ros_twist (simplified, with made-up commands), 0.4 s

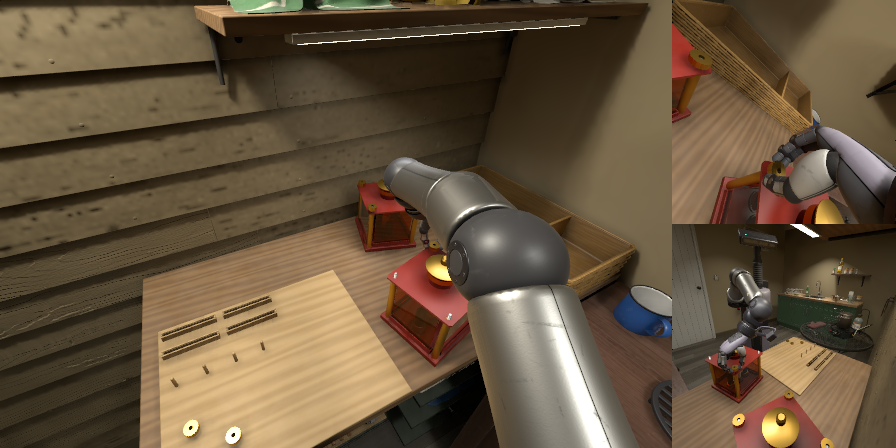R 627 -228 156, 0 0 -100, 10 -99 0, 16, tips 14 24 104, 19 51 104, 6 53 105, -8 36 47. Base. Camera 140 -3 593, 79 -2 -61, -2 -100 0

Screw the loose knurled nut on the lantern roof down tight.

twist: {linear: {x: 0.000, y: 0.001, z: -0.001}, angular: {x: 0.01, y: 0.01, z: 1.28}}
gripper: {position: 0.021}
thumb: {thumb_x: 0.006, thumb_y: -0.032, thumb_z: 0.008}
index: {index_x: 0.002, index_y: 0.015, index_z: 0.003}
middle: {middle_x: 0.003, middle_y: 0.026, middle_z: 0.009}
ring: {ring_x: 0.000, ring_y: 0.000, ring_z: 0.000}
cmd_vel: {linear: {x: 0.000, y: 0.000}, angular: {z: 0.000}}
